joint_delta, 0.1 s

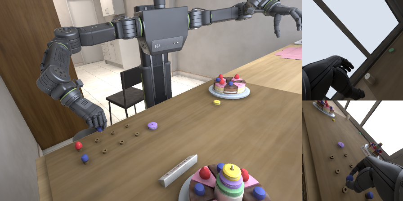R joints 87 74 -107 71 134 -55 -68, 507 -459 64, -5 5 -100, 68 73 0, 6, tips 13 27 104, 14 53 105, 6 37 54, -8 34 49, -18 34 44. L joints 97 80 -86 122 51 -58 56, 543 329 272, 37 2 -93, -93 -5 -37, 60, tips 13 -3 105, 17 -76 105, 4 -75 105, -10 -76 102, -23 -77 91. Torso joints 683. Base. Camera 1001 -426 369, -85 28 -44, 36 93 -11

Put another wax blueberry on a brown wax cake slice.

R530515494632437525576494t502510497i501491497m500501499r500501499l500500500 L499500499500499501501500 B500500500
